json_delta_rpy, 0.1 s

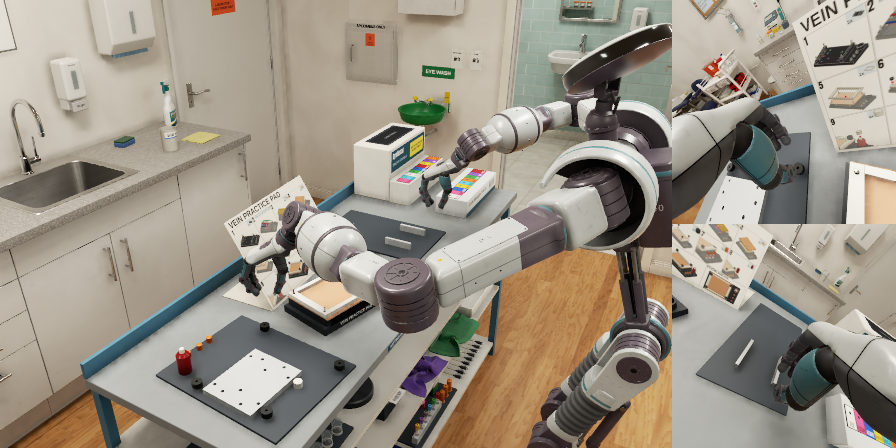R 599 -279 164, 0 1 -100, 100 -5 0, 24, tips 21 35 153, 30 80 155, 6 80 154. L 801 423 140, -1 0 -100, -90 -43 0, 36, tips 22 -30 153, 33 -86 155, 9 -86 154. Base. Camera -116 1513 1023, 48 -76 -44, -85 -52 -3

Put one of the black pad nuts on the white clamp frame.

{"right": {"grip": 0.21}, "base": {"forward": 0.1, "left": 6.4, "turn_left": 0.0}}
